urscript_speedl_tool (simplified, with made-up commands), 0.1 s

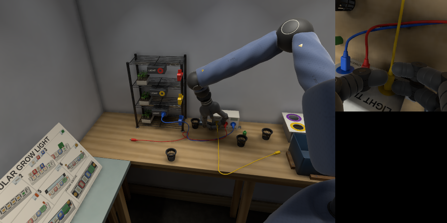R 243 778 1010, 37 93 6, -93 37 7, 5, tips 0 -16 159, 15 10 159, -15 12 160. Base. Camera 820, -3 55 84, 100 5 0

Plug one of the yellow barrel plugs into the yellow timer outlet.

speedl(in_tool([0.009, 0.005, -0.001, 0.00, 0.00, 0.00]), a=5)
rq_move(255)
set_thumb([0.000, -0.030, 0.022])
set_index([0.000, 0.029, 0.015])
set_middle([0.000, 0.034, 0.016])
set_base([0.000, 0.000, 0.00])
